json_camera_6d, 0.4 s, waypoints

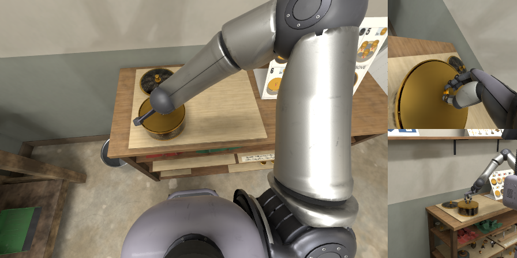R -119 -70 579, 1 44 90, -39 -83 41, 8, tips 12 28 104, 20 48 105, 5 48 105, -8 36 47. Base. Head -5 64. Camera 592, 0 -44 -90
{"arm": {"position": [-0.119, -0.070, 0.579], "rotation": [-0.920, 0.358, -0.162, -0.393, -0.826, 0.405], "gripper": 0.008, "thumb": [0.012, 0.028, 0.104], "index": [0.020, 0.048, 0.105], "middle": [0.005, 0.048, 0.105], "ring": [-0.008, 0.036, 0.047]}, "base": [0.000, 0.000, 0.000], "head": [-0.087, 1.115]}

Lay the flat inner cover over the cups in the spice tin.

{"arm": {"position": [-0.119, -0.058, 0.603], "rotation": [-0.920, 0.358, -0.163, -0.393, -0.826, 0.404], "gripper": 0.000, "thumb": [0.013, 0.036, 0.102], "index": [0.019, 0.043, 0.104], "middle": [0.005, 0.045, 0.104], "ring": [-0.008, 0.035, 0.047]}, "base": [0.000, 0.000, 0.000], "head": [-0.087, 1.114]}
